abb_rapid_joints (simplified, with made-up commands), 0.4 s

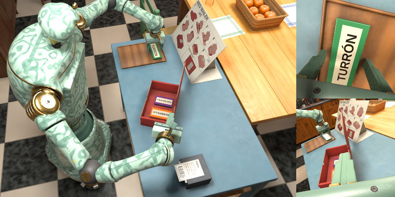R joints 62 40 -24 82 143 -92 -29, 598 -191 272, 15 95 -27, 99 -16 0, 0. L joints 78 71 -81 93 109 -92 -23, 486 443 27, 0 0 -100, -96 -29 0, 73. Torso joints 237. Base. Camera 558 -774 1213, -6 58 -82, 100 9 -1
T_ROB_R: MoveAbsJ [62.1,39.9,-24.0,82.1,142.9,-92.4,-29.1], v10, fine, tool0;
T_ROB_R: g_MoveTo 0.0;
T_ROB_L: MoveAbsJ [78.3,70.7,-80.9,93.5,108.5,-91.8,-22.6], v10, fine, tool0;
T_ROB_L: g_MoveTo 73.3;
Set_torso [236.8];
Set_base [0.0,0.0,0.0];

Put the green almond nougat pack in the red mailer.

T_ROB_L: MoveAbsJ [78.3,70.8,-80.9,93.5,108.6,-91.8,-22.5], v10, fine, tool0;
T_ROB_L: g_MoveTo 22.5;
